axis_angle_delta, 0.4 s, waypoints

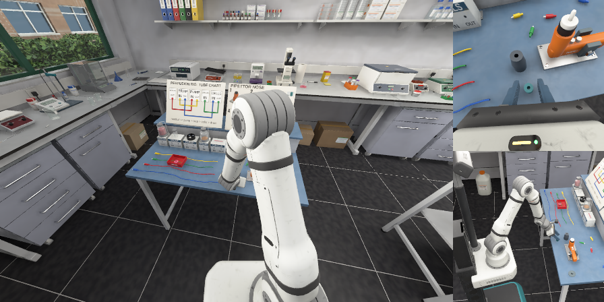R 538 92 895, 61 -22 -76, -33 -95 1, 37. Base. Head 0 40. Camera 9 150 1546, 77 0 -64, 0 -100 0

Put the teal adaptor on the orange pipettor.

position: 0.0 0.0 -2.4; rotation: -0.03 0.51 0.86 0.1
